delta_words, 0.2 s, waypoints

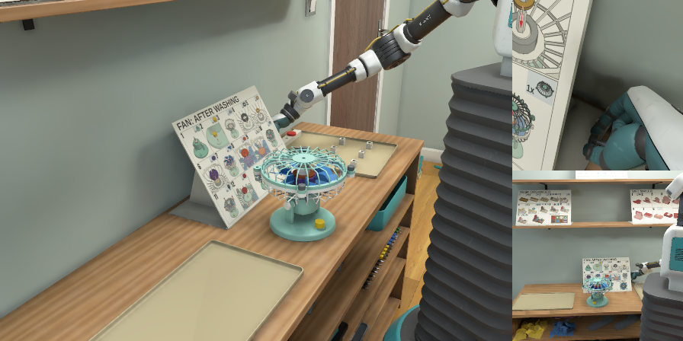R 13 581 1456, -18 82 -55, -96 -2 28, 4, tips 16 33 125, 16 60 126, 7 44 66, -10 42 59, -22 41 53. Base. Camera 627, -1 41 91, 100 2 0

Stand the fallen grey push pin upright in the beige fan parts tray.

R right 13 up 9 away 13 tipaway 0 close 4t501507498i501494498m500500500r500500499l500500500 B500500500
